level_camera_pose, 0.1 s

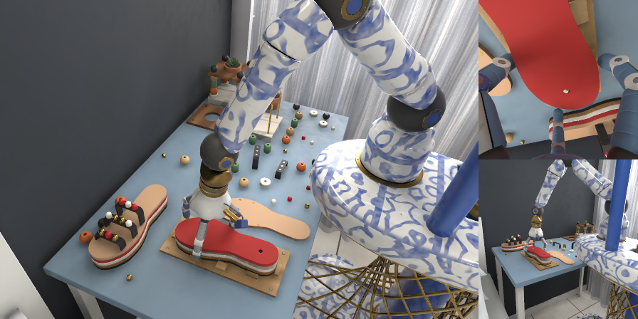R -41 662 511, -11 99 2, -94 -10 -31, 114, tips 0 -65 146, 56 32 146, -56 33 146. Base. Camera 1490, 4 65 76, 100 -6 0
R490666378489599502406490469114t500500500i500500500m500500500 B500500500

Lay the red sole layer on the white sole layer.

R490665378493600501405494469114
